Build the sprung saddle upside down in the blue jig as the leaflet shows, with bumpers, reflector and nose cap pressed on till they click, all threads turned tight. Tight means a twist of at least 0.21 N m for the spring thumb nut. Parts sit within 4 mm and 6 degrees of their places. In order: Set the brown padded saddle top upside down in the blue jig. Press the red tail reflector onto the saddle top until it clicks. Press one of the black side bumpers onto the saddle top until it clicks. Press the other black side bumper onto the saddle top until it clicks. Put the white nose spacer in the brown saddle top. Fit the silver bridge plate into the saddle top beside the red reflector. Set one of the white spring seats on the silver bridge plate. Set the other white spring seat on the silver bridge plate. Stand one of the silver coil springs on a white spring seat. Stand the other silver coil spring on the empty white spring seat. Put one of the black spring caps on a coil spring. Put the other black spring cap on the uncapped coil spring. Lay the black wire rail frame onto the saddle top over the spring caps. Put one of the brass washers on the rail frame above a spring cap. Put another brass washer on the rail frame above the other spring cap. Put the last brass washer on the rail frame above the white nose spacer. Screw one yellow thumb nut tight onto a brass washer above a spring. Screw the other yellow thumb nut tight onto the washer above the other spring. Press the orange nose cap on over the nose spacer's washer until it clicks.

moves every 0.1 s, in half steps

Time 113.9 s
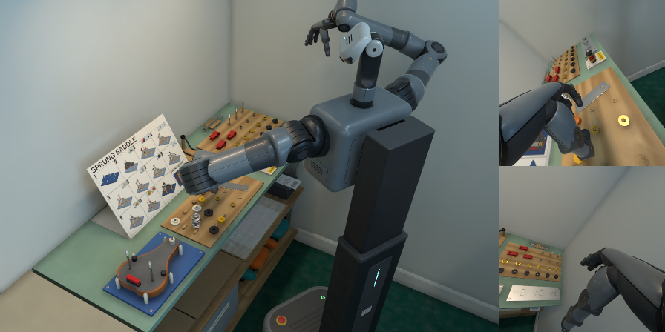C538 R573698695500600500447500585096t517487622i529606623m506607625r482607621e669685651 L481805606503600498476499403028t517485608i527423609m506456575r487460567e469711505

L545512591502468502500
L540520583501470504500
L533534566501476504500
L522540543500484502500
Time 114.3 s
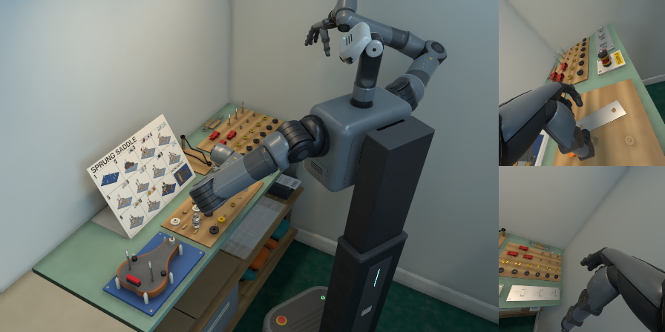C538 R574698695500600500447500585096t517487622i529606623m506607625r482607621e669685651 L489810623502600499495499400029t517485608i527423609m506456575r487460567e475734512

L509540519
L501530504
L500518498
L500510500
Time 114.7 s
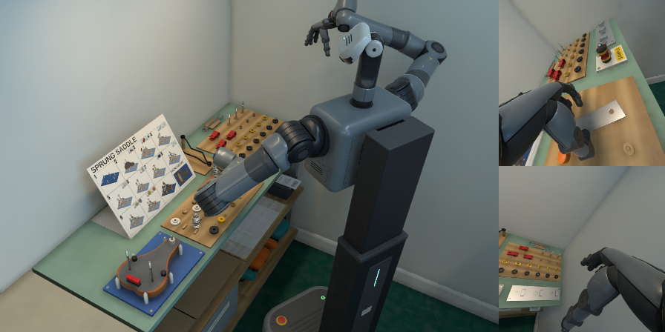C538 R573698695500600500447500585096t517487622i529606623m506607625r482607621e669685651 L490816624502600499497499400029t517485608i527423609m506456575r487460567e478740515

L500504500
hold
hold
hold
L510510499
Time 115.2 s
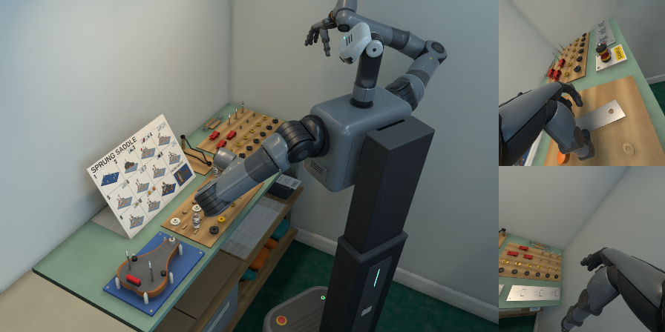C538 R573698695500600500447500585096t517487622i529606623m506607625r482607621e669685651 L490816624501600499497499400029t517485608i527423609m506456575r487460567e478741515

L518518500500498500500
L518520500
L512518500
L504518499
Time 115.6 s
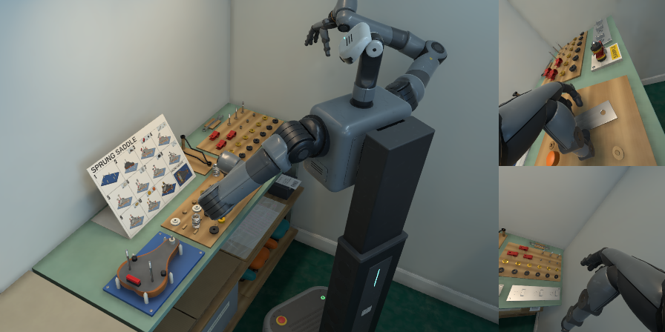C538 R574698695500600500447500585096t517487622i529606623m506607625r482607621e669685651 L493820624501600499498499400029t517485608i527423609m506456575r487460567e481744515

L500516500
L500510500
hold
hold
Lt500497500i500503500
